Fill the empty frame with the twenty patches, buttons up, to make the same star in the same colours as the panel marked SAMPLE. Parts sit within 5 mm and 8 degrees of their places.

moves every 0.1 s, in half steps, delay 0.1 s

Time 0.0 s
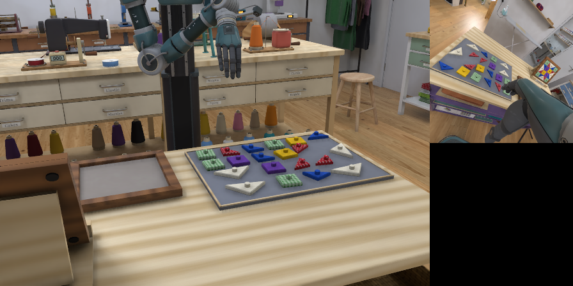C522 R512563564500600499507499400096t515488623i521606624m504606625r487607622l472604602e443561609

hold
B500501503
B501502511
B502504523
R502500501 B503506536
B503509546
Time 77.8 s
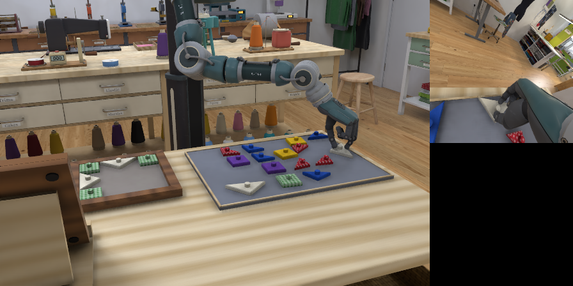C522 R582608513500600500595500468008t515530624i516563626m506544574r490540566l479539559e481552546

Rt500505500i500494500
Rt500506500i501494500
Rt500502500i500496500
Rt501507498i501494498m500500499r500500499
Rt501513495i502489495m500500497r500500497l500500498
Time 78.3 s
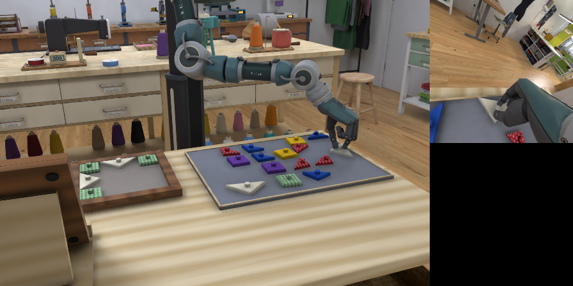C522 R582608512500600500595500468003t515532625i516557626m506544574r490540566l479539559e481552545

Rt502517494i503486494l501500497
R498502504t501516495m500500497r500500497
R498496504t501516495i502486495m500500497r499500497l501501497
R500488504m500500497
R500476504t501514496i501488496m500500497r500500497l500500498
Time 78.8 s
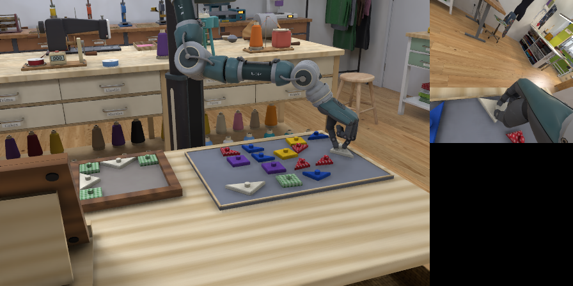C522 R582608512500600500595500468001t515534624i516557626m506544570r490540562l479540555e481552545

R490470493498502499500t501509497i501492497m500500497r500501497l500500498
R474470474500506500500t501507498i501493498m500500497l500500498
R452474451500514500500m500500497r500501498l500501498
R429478428500524500500r500501499
R411484413500530500500
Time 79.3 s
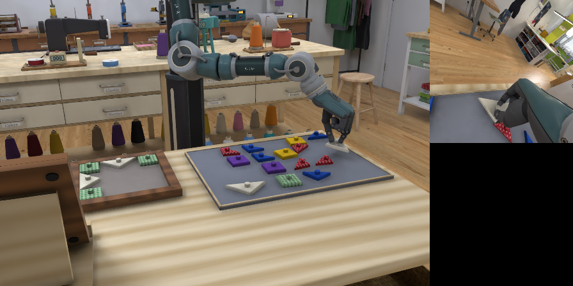C522 R575601505500600500592500461002t515534624i516557626m506544565r490541558l479540552e477551543

R404488410500530500500
R401494417500530500500
R400496424500530500500
R400498430500532500500
R395498435499532502500
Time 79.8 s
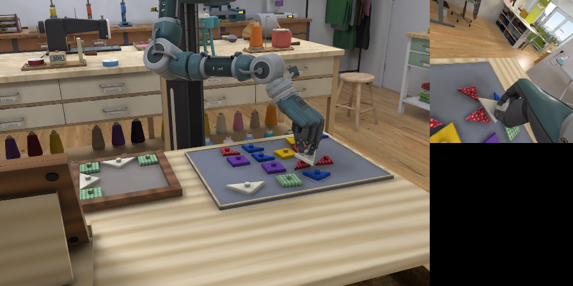C522 R549600481500600501577500436002t515534624i516557626m506544565r490542558l479541552e461549539

R393498440499530502500
R391498446498530499500
R389498454500530500500
R387498459499530502500
R387496464499532502500
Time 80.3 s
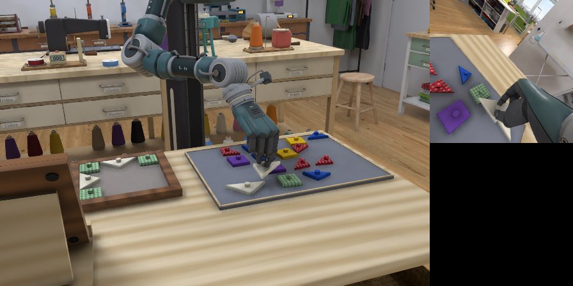C522 R519600466500600501556500417002t515534624i516557626m506544565r490542558l479541552e445546540

R385498469500532500500t501508498i501492497
R382498475500530500500
R380500480500530500500
R377498486499530502500i501493498
R374498493499530502500
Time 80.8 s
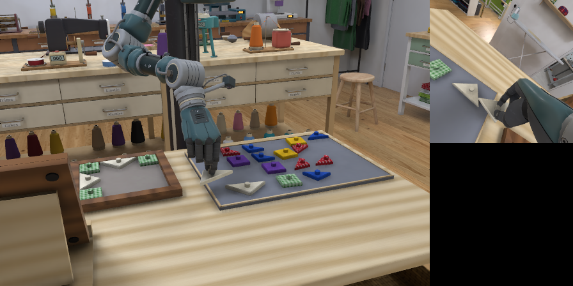C522 R487600458501600500530500405002t515534625i516557626m506544565r490542558l479541552e431543546

R374500499500532500500t502510497i502491497r500501499
R374502504500532500500t502511497i502489496m500500499l500501499
R379504508499528502500t502513496i502487495
R390506511499524502500t502514496i502487495m500501498r499501499
R412508512500520500500t501516495i502486495
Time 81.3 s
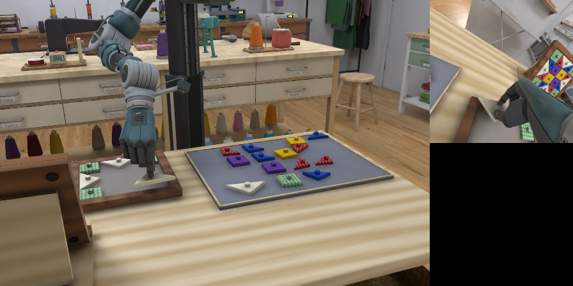C522 R454600458500600500503500400001t515534625i516556625m506544564r490543557l478542551e419540556

R434508511500516500500t501511497i502490497
R459508508499510502500t501507498i501493498
R481508505m500499501r500499500
R494504504500502500500m500499502r500499501l501499501
R499502502
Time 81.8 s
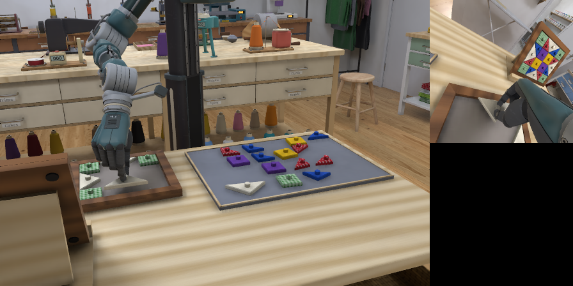C522 R441603460500600500493500400002t515534625i516557626m506545563r490543557l478542551e416540561

hold
R502500501
R501500503
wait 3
R500504500
R500508500499498502500
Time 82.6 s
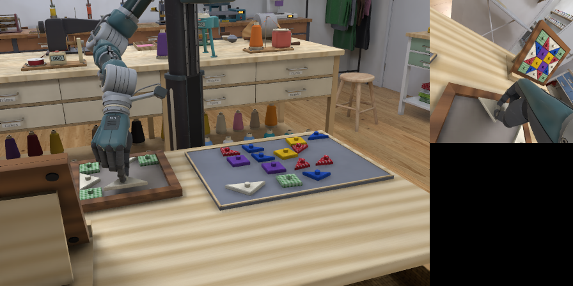C522 R440603460500600500492500400002t515534625i516557626m506544565r490542558l479541552e416540561

R500512500
R500512500
R500512500
R499510497
R498506495
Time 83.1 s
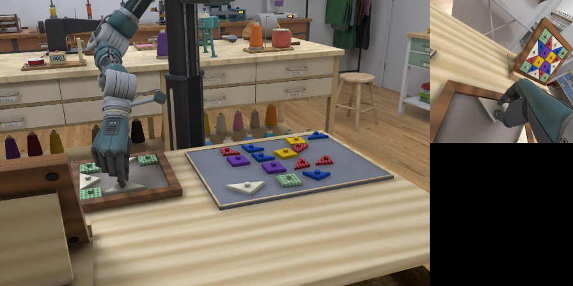C522 R440606459500600500493500400002t515534625i516557626m506544565r490542558l479541552e417540561

R497502492
R497504497
R500504500
R500504500t500510497
Rt500511497i501492497
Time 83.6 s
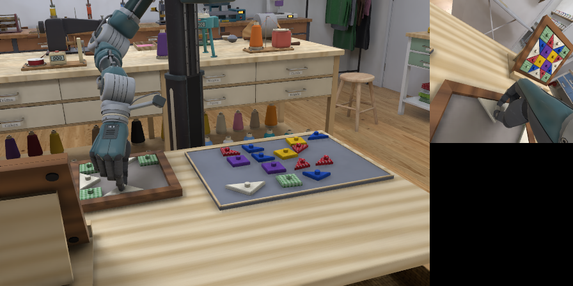C522 R439608458500600500493500400002t516533625i516556626m506544565r490542558l479541552e417540559

Rt501512497i502490497m500500499r500501499l500501499
Rt501514496i502489496
R499504502500500500500t501511497i502492497
R501502503t500504499i500497499r500499500l500499500
Rt500499500i499501500m500500501r500499501l500499501
Ri499502500
R501500503t500498500
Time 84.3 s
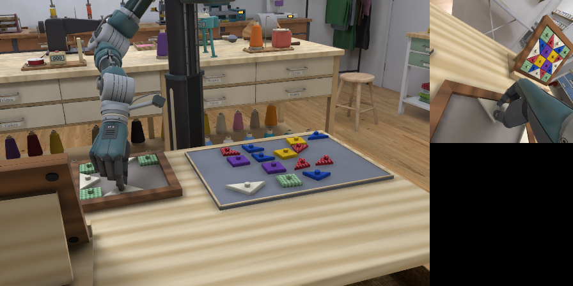C522 R439608458500600500493500400004t515532625i516557626m506544564r490542557l478541552e417540559

Rt500497500i500503500
R501498503t500496500i499504500
R501494503t500495500
R501488503
R501480503t500501500i500503500m500500502r500499502l501500502
R505476502500498500500t500503500r500499504l500500503
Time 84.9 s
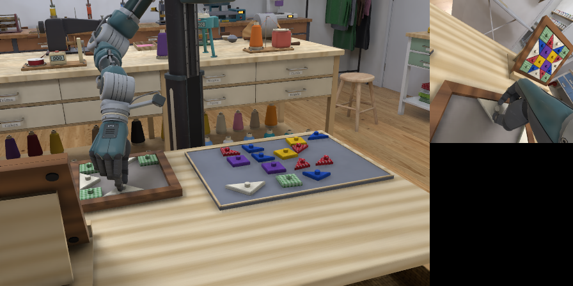C522 R439607458500600500493500400011t515526625i515561625m506544565r490542558l478541552e417540559

R523480503500490500500t500504500m500497505l500499503
R547484503500482500500m500498505
R581486505500468500500m500499504r500500502l500500502
R608486503499456502500m500500502r500500502l501500502
R620492505499450502500m500500502r500500502
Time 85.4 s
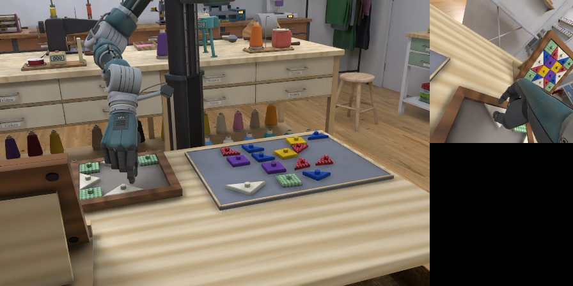C522 R449602458500600500507500400008t515530625i516564626m507542571r490541562l478540556e416538557

R624494506500448500500r500500502l501500502
R624496506500448500500m500501502r500500502
R622498505500448500500
R622500505499448497500r500499501l500499501
R618502504499450497500m500501501r500499501
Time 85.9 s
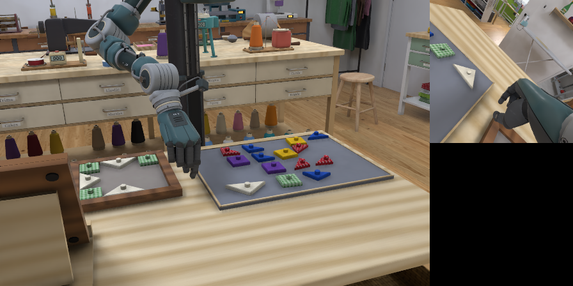C522 R482601459499600500551501414008t515530625i516564626m507543573r490541565l479540559e422535544

R608504503498456499500
R592506503500462500500
R570508504501470498500
R549506502499478497500
R527506503
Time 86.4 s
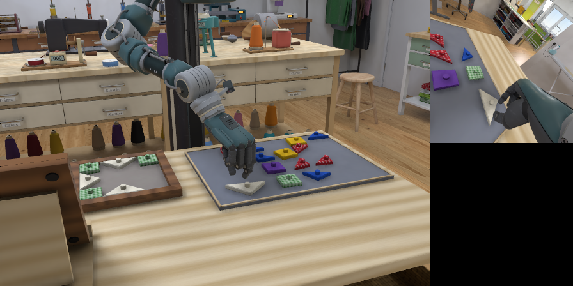C522 R508603459499600500580501440008t515530625i516564626m507544574r490540566l478539559e436536532

R512504503500496500500
R503504503500498500500
hold
hold
R498498504
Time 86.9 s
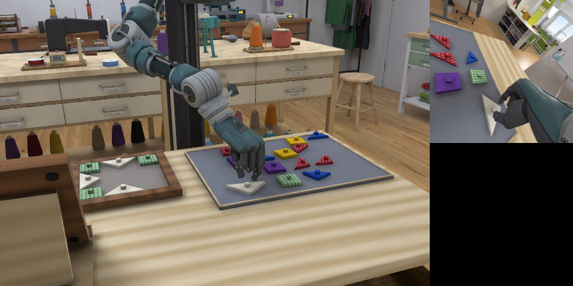C522 R512605459500600500583500445008t515530625i516564626m507544574r490540566l478539559e439536531

hold
hold
R501498503
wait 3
R502506501
R502512501
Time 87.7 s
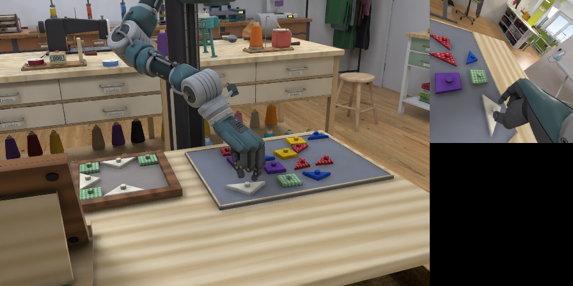C522 R512605459500600500583500445008t515530625i516564626m507544574r490540566l478539559e439537531

R502516501
R501518503
R501516503
R499510502
hold
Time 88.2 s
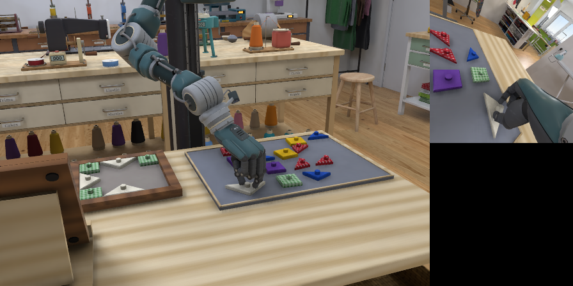C522 R513609459500600500583500445009t516530625i516564626m507544574r490540566l478539559e442538532

hold
Rt499504500i500497500
Rt499506500i500495500
Rt499507499i500495500
Rt499503499i501494500
Ri501494500
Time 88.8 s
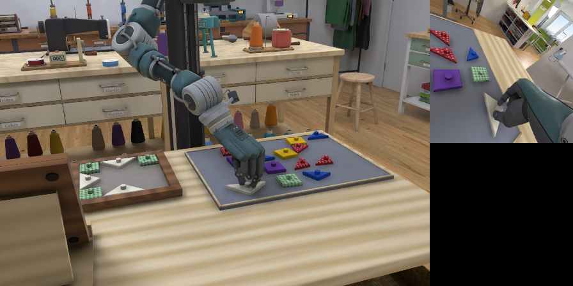C522 R512609459500600500583500445004t516532625i516559626m507544574r490540566l478539559e442538531

Ri501494500
Rt499506498i500497498
Rt500513497i501493497m500500498r500501498l501500498
Rt501518495i502488495m500500497r500500497
Ri502487495m500500497r500500497l501501497
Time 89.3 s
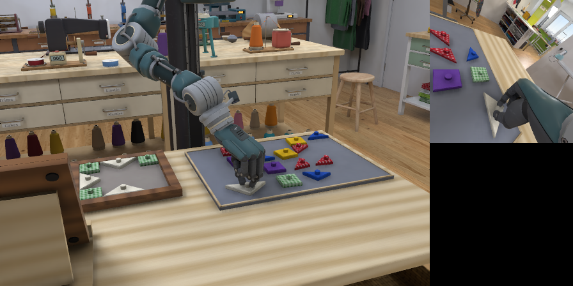C522 R513609459500600500583500445002t516532625i516556625m507544573r490540565l479539558e442538531

Ri503486495m500500497r500500497
R500500504m500500497r500500497l501500498
R500492504m500500497r500500497l500500498
R500482504i501486494m500500497r500500497l500500498
R497472503498502499500
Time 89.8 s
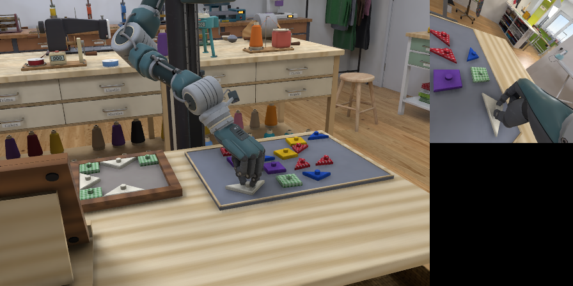C522 R513609459500600500583500445001t516534625i518556626m507544568r490540560l479540555e442538531

R478466501500512500500m500500497r500501497l500501498
R456466500500526500500
R426470500500544500500m500500497l500501498e445496531
R402476505501560498500e442506549
R392486512503568499500m500501498r500501499l500501499e449516563
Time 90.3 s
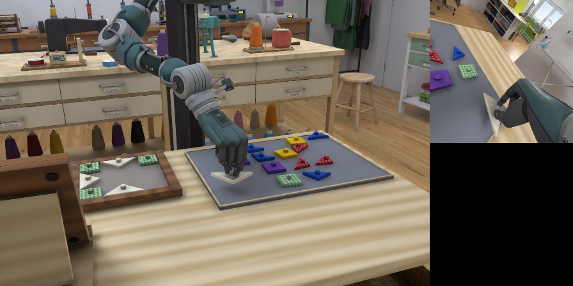C522 R501601458500600500567500426001t516534625i516556625m507544564r490541557l478541552e432536535

R395494522502570501500e464526572
R397498531502572501500
R401500542500572500500r499501499
R404504554502572501500
R409508563502570501500
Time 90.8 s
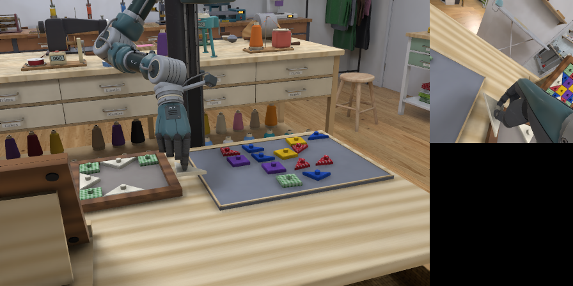C522 R473599465501600500508500400002t516534625i516556625m507545563r490542556l478542551e422543555

R419510565501564503500
R435512563501554503500
R453512552502542501500
R470512539502528501500
R485512524502516501500
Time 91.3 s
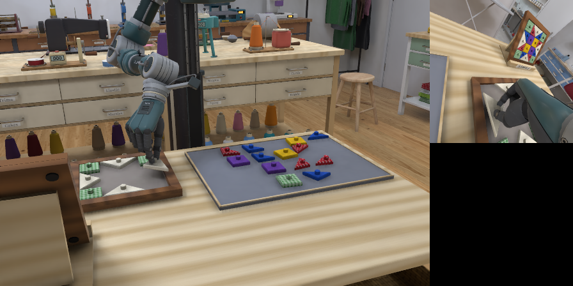C522 R455601480501600499460500408002t516534625i516556625m507545563r490542556l478542551e425551576

R494510513
R500506504502502501500
hold
Rt503516495
R501500503
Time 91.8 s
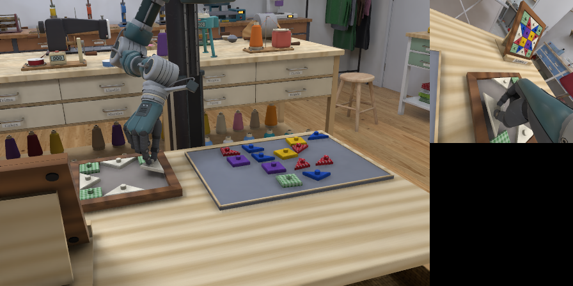C522 R453603482500600500455500411002t516534625i516556625m507545563r490542556l478542551e427552579

hold
hold
R502504501500506500500
R500508500500510500500
R500512500
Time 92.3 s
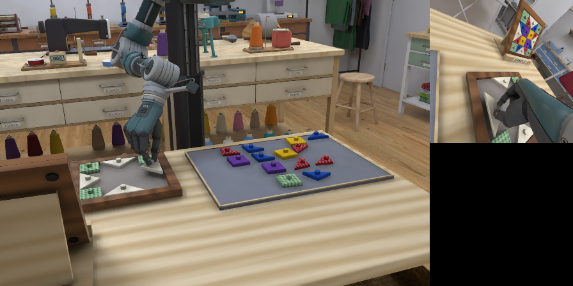C522 R453603482500600500453501412002t517534625i516556625m507545563r490542556l478542551e428552579

R501512503
R502512505
R503510508
R505506509
R505504509e497498503
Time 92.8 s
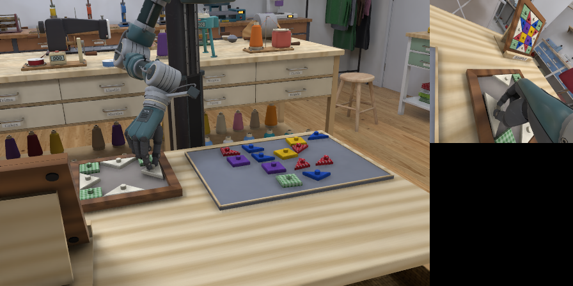C522 R453607483500600501452501413002t517534625i516556625m507545563r490542556l478542551e429553579

R504504506e496498500
R501506503e498500499
Re501500498
hold
hold
hold
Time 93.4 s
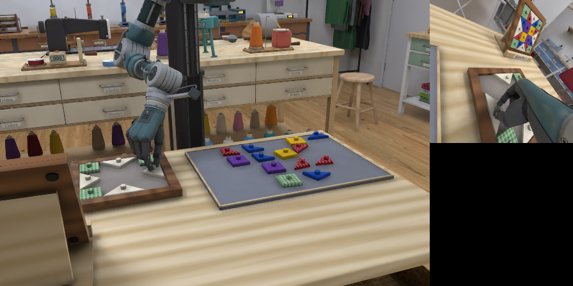C522 R454607484500600500452500412003t516533625i516557626m507545563r490542556l478542551e429553580

Rt501508498i501493498
R501502503t500501500i500499500
R501500503t500499500i500501500
Rt500498500i500502500
Rt500498500
R501498503t500497500i499503500
R501494503t500496500i499504500
R502488501i499504500
R502482501t500500499i500503500m500498503r500500503l501498502
R504478502m500499504r500499504l500499503
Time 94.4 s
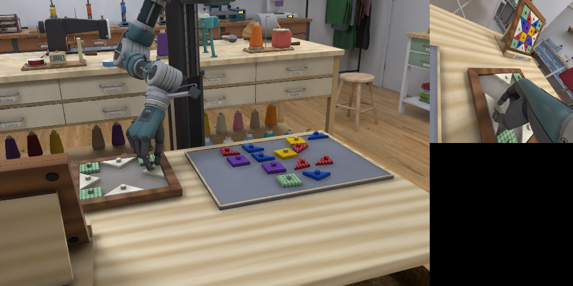C522 R454606484500600500452500412010t516528625i515561626m507545563r490542556l478542551e429553580

R520480498500494500500t499502500m499499508r500498507l501498506
R544484493500484500500r500500504
R580488487499474502500m500500503r500500503l500500503
R606490483499466502500m500500502r500500502l500500502
R618494480500462500500m500500502r500500502e524502445
